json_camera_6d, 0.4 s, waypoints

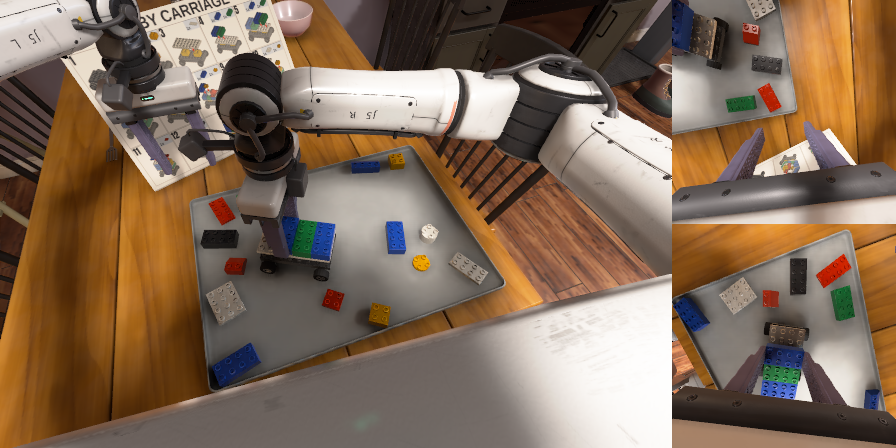R -85 15 522, 0 55 84, 15 -83 54, 62. L -279 -118 582, 0 54 84, -96 24 -16, 70. Base. Head -14 57. Camera 1290, 0 -55 -84
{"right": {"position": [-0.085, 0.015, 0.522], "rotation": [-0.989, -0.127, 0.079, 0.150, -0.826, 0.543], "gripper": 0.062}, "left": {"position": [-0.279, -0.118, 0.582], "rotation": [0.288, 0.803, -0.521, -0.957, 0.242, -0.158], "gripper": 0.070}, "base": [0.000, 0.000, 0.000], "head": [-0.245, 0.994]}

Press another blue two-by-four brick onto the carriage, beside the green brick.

{"right": {"position": [-0.085, 0.018, 0.529], "rotation": [-0.988, -0.131, 0.080, 0.154, -0.828, 0.540], "gripper": 0.053}, "left": {"position": [-0.279, -0.118, 0.582], "rotation": [0.295, 0.803, -0.518, -0.955, 0.245, -0.164], "gripper": 0.070}, "base": [0.000, 0.000, 0.000], "head": [-0.246, 0.994]}
